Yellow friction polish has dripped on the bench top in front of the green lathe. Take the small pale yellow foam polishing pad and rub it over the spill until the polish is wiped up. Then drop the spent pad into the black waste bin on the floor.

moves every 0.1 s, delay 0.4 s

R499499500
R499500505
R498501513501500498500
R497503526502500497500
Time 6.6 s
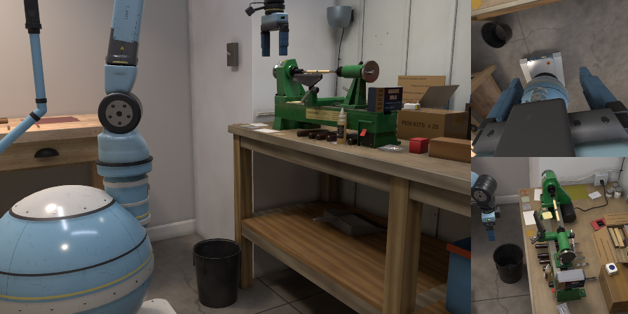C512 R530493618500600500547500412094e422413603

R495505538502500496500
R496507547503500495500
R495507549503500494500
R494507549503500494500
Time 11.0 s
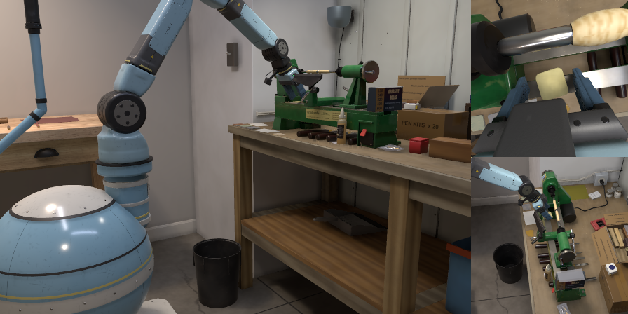C512 R566536704547585525547500411073e460430633

R500503500
hold
hold
R499499500500500500488
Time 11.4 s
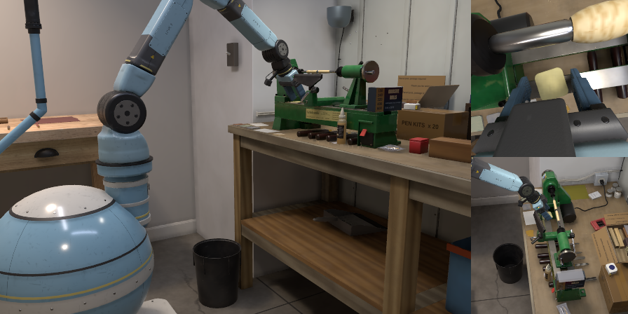C512 R566537704547585525547500411058e461431634

hold
hold
hold
R499497499
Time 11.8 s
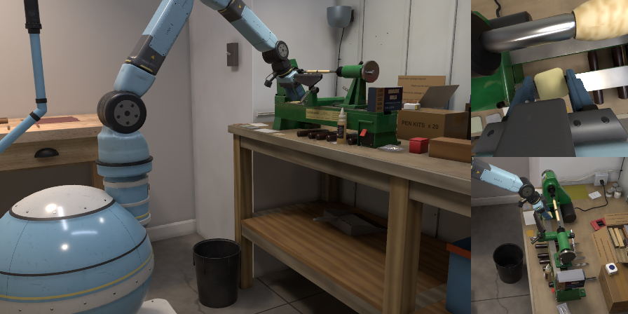C512 R566538704547585525547500411045e461431634

R498491498
R496485497
R493482497
R492484496
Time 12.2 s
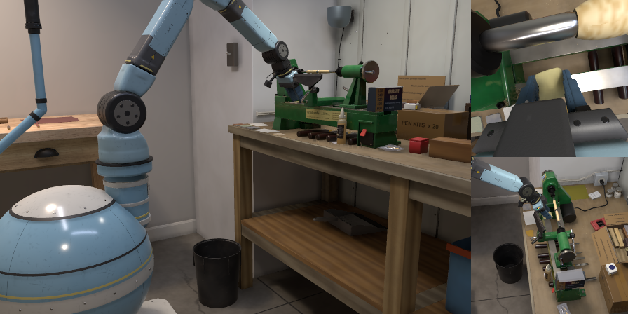C512 R566538704547585525547500411042e461431634

R495490497
R498495499
R499498500
hold
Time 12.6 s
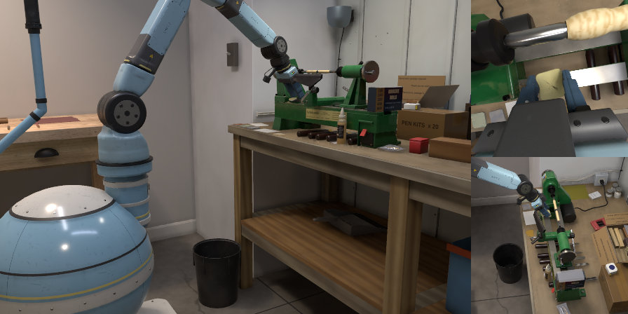C512 R563532703547585525547500411042e457428631

hold
R491498495
R481498490
R468499484
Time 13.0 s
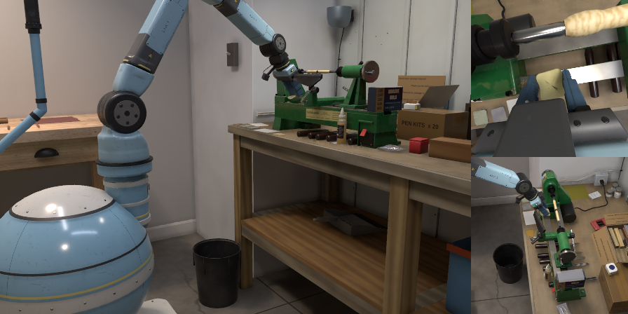C512 R563531703547585525547500411042e456428631

R462506480
R467520482
R479536488500500500500
R489546495
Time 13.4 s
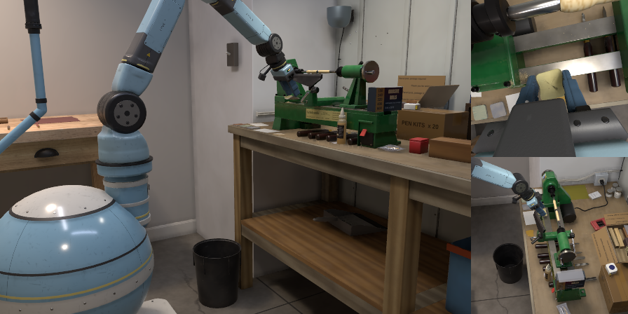C512 R556531699547585525547500411042e451424628

R494547497
R497546498
R497542498
R498532499
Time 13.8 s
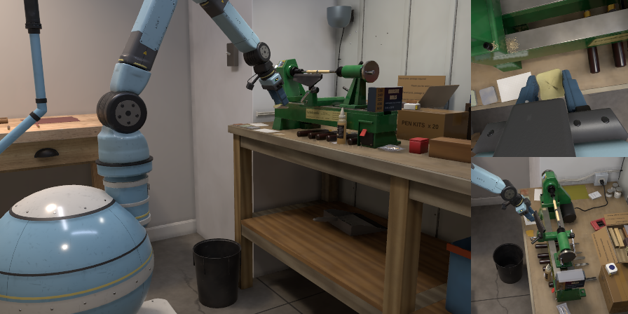C512 R546545694547585525547500412042e448424630

R498522499
R499515499
R500512499
R503507494
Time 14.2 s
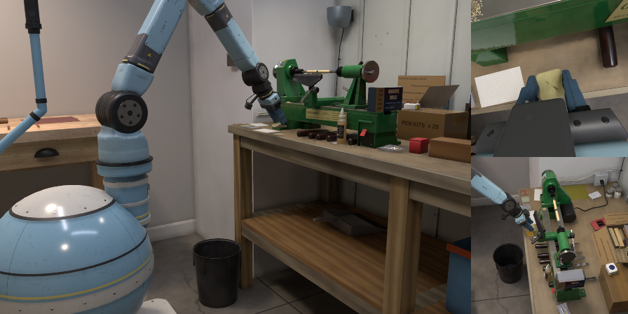C512 R545563693547585525547500412042e454429640

R505501489
R507498485
R507498487
R505499498
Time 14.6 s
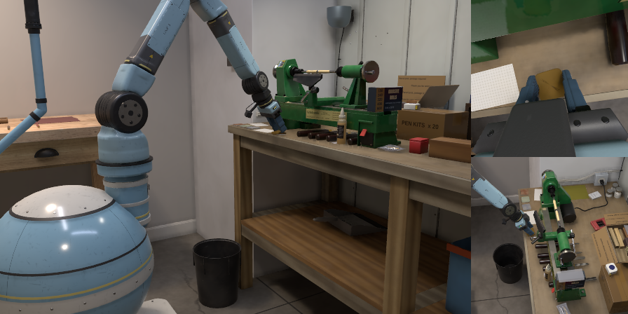C512 R545568692547585525547500412042e457432643

R502498510
R496498519
R490498521
R486499518
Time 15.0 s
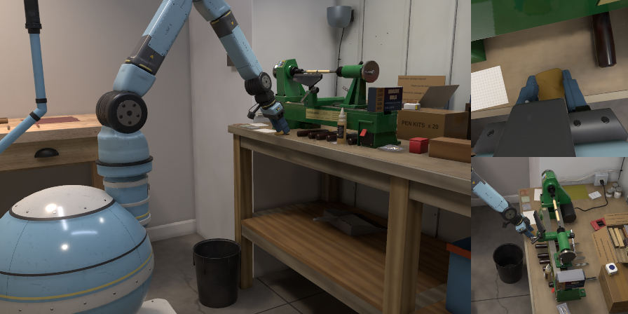C512 R548568688547585525547500412042e460432639

R486499509
R489498497
R495498488
R504498480
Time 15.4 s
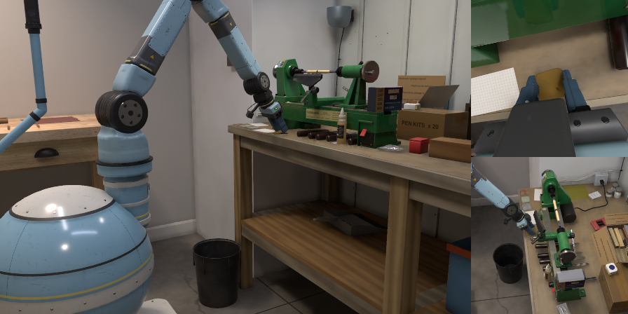C512 R545568696547585525547500412042e456433645

R509499479
R513499482
R513499491
R510499501
